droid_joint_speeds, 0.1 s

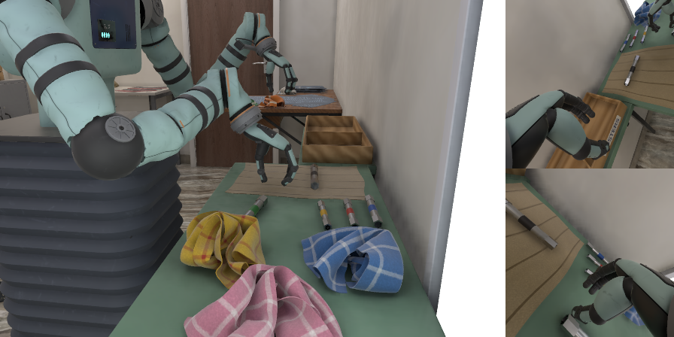R joints 36 24 -55 112 44 -118 114, 417 -57 55, 0 0 -100, 99 -15 0, 31, tips 13 18 105, 18 61 106, 3 61 105. L joints 14 28 25 125 101 -136 36, 394 347 193, 0 -1 -100, -90 43 0, 39, tips 13 -13 104, 18 -66 105, 4 -65 105. Torso joints 311. Base. Camera 482 -786 297, -14 95 -29, 99 14 -1

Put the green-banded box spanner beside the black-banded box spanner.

[-0.36, 0.44, 0.09, 0.49, 0.00, -0.03, 0.11, 0.61, 0.000, 0.000, 0.000, 0.000, 0.000, 0.000, 0.000, 0.000, 0.000, 0.00, -0.01, 0.00, -0.01, -0.01, 0.00, -0.02, 0.51, 0.000, 0.000, 0.000, 0.000, 0.000, 0.000, 0.000, 0.000, 0.000, 0.003, 0.000, 0.000, 0.00]
